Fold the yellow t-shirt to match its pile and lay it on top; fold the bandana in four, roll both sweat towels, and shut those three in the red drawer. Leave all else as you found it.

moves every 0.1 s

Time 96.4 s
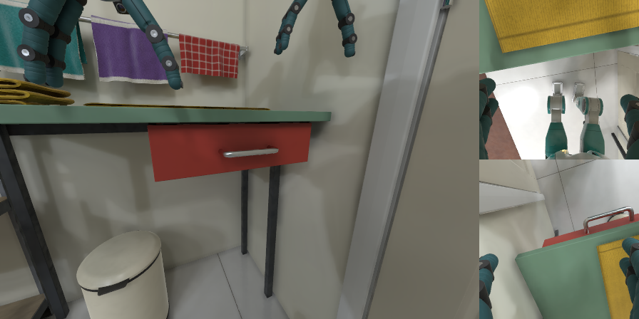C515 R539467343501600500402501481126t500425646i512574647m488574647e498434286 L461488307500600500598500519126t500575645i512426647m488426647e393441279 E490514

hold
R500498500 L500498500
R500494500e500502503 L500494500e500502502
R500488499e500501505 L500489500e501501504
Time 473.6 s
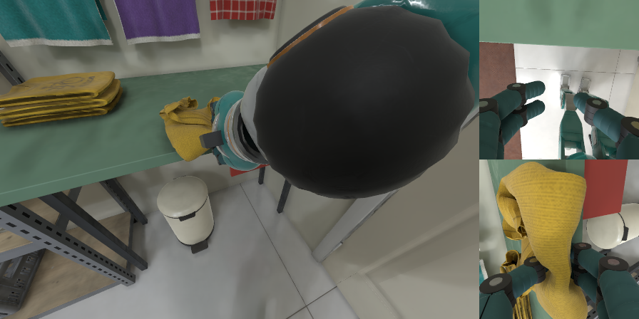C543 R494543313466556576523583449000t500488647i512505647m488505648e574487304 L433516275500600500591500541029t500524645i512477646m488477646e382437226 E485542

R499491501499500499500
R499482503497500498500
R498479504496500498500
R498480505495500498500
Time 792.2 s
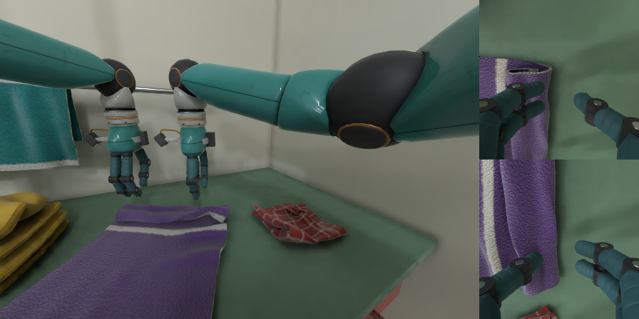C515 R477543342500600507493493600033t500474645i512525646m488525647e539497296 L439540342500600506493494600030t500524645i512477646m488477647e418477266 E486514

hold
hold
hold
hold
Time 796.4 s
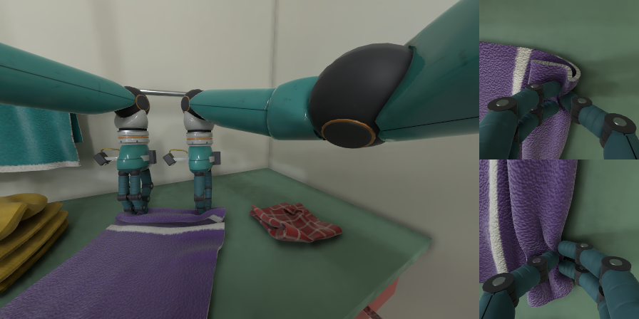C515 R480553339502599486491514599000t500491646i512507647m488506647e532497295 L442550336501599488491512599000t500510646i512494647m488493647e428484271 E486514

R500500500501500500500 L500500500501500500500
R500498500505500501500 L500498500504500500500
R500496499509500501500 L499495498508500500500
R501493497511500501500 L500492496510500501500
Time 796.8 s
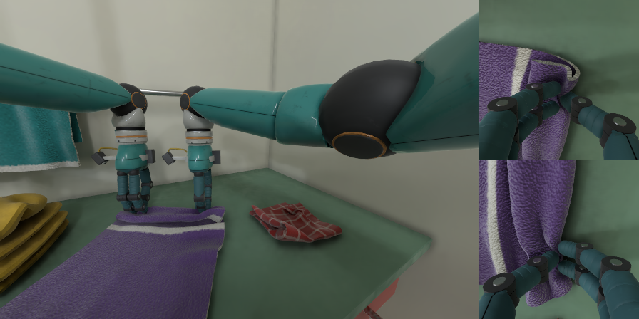C515 R480552339501600493491507599000t500491646i512508648m488506647e537500295 L442549336501600494491506599000t500510646i512494647m488493647e421483268 E486514

R501491495511500501500 L500490495511500501500e467490486
R501491492511500501500 L501491493511500500500e470490486
R501492490511500501500 L501491491511500500500
R501493489511500501500 L500492489511500500500
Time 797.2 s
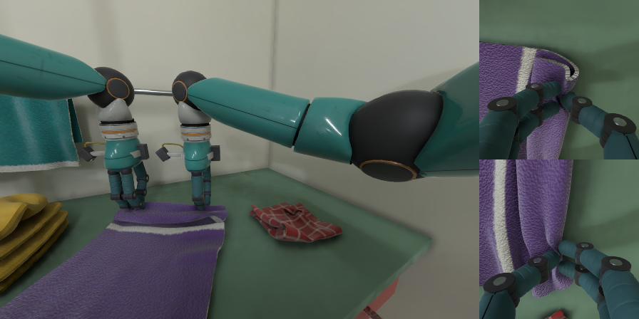C515 R480548336499599511491489599000t500492646i512508648m488506647e545507296 L443546333499599511491489599000t500510646i512494647m488494646e408479262 E486514

R502495488511500501500 L500494488511500500500
R501497486510500501500 L501496488511500501500
R501499486510500501500 L501498487510500501500
R501501487509500500500 L501501486509500501500
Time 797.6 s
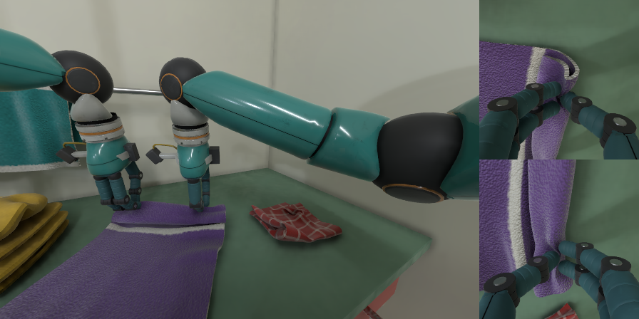C515 R481547331497596527491473596000t500492646i512508648m488506647e551512295 L443544328497596527492473596000t500510647i512494647m488494646e398477255 E486514

R501502487507500500500e508506498 L501502487508500500500
R501502492504500500500 L500501492
L500500497501500500500
L500501500
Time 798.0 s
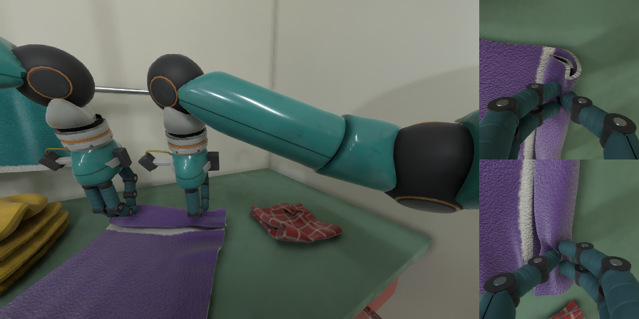C514 R481547328497594534491466594000t500492646i512508648m488506647e553514294 L444544324497594534492466594000t500510647i512494647m488494646e395478251 E486514

R500501500
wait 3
R500500499
hold
hold
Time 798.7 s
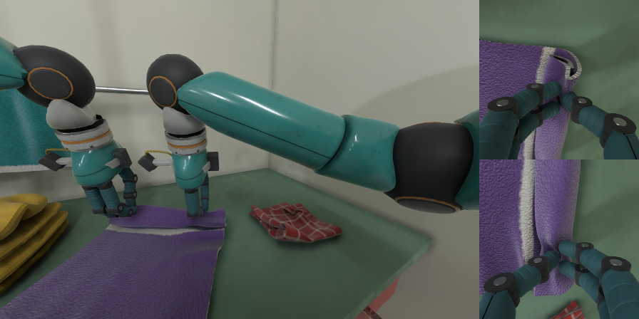C515 R481547328497594534491466594000t500492646i512508648m488506647e553514294 L443544324497594534492466594000t500510647i512494647m488494646e395478251 E486514

hold
R500500501 L500500501 B499500500
R499500504 L499500503 B497499500
R498500506 L498500506 B494499500
R497500508 L497500509 B491499500
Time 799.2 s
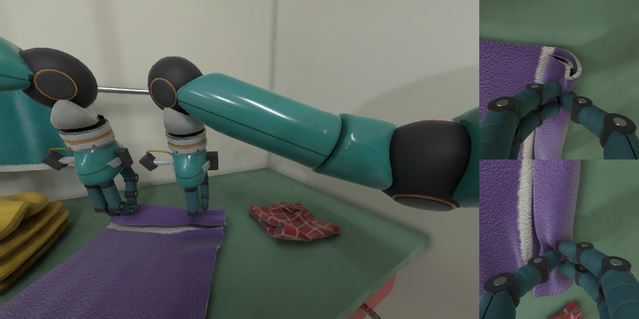C515 R481547330497594533491466594000t500492646i512508648m488506647e552513295 L443544326497594534492466594000t500510647i512494647m488494646e395478252 E486514

R496499510 L496499510 B488498501
R495499511 L495499511 B487498501
R496500512 L495500513 B487498501
R495500513 L495501513 B487498500
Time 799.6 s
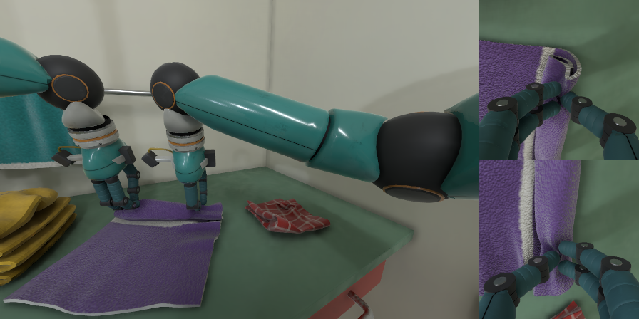C514 R479547335497594533491466594000t500492646i512508648m488506647e549511296 L441544332497594534492466594000t500510647i512494647m488494646e397479254 E486514

R495500512501501500500 L495500512 B487498500
R496500510 L496499510 B489498500
R497500508 L497500508 B491499501
R498500506 L498501506 B494499501
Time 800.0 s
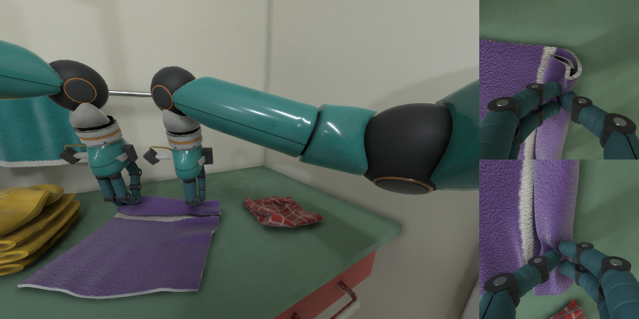C514 R477547339498594534492466594000t500492646i512508648m488506647e547509296 L439544336497594534492466594000t500510647i512494647m488494646e399479256 E486514

hold
L500500501
L500500501
hold
